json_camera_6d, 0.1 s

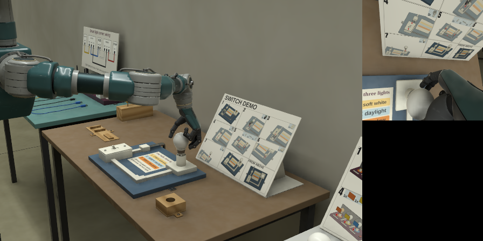R 1 75 1614, -47 84 29, 88 46 9, 69, tips 15 4 124, 24 88 125, 7 89 125, -10 40 66, -22 40 59. Base. Camera 688, -1 -95 -31
{"arm": {"position": [0.001, 0.075, 1.614], "rotation": [0.053, -0.296, 0.954, 0.881, 0.463, 0.094], "gripper": 0.069, "thumb": [0.015, 0.004, 0.124], "index": [0.024, 0.088, 0.125], "middle": [0.007, 0.089, 0.125], "ring": [-0.010, 0.040, 0.066], "little": [-0.022, 0.040, 0.059]}, "base": [0.000, 0.000, 0.000]}

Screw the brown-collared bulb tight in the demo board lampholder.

{"arm": {"position": [0.001, 0.073, 1.615], "rotation": [-0.390, -0.276, 0.879, 0.813, 0.344, 0.469], "gripper": 0.070, "thumb": [0.015, 0.004, 0.124], "index": [0.024, 0.088, 0.125], "middle": [0.007, 0.089, 0.125], "ring": [-0.010, 0.040, 0.066], "little": [-0.021, 0.039, 0.060]}, "base": [0.000, 0.000, 0.000]}
